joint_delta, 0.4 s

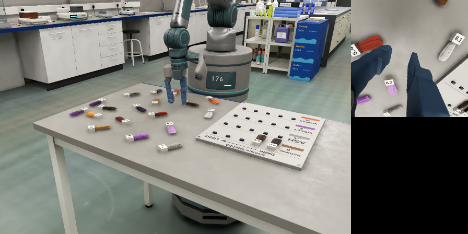R joints 25 42 115 13 25 -28, 480 -185 69, 3 9 -100, 16 98 10, 35. Torso joints 264. Base. Camera 1616 -144 478, -92 -6 -39, -6 100 0

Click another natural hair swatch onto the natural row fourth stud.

R615488537480492345500 B500500500
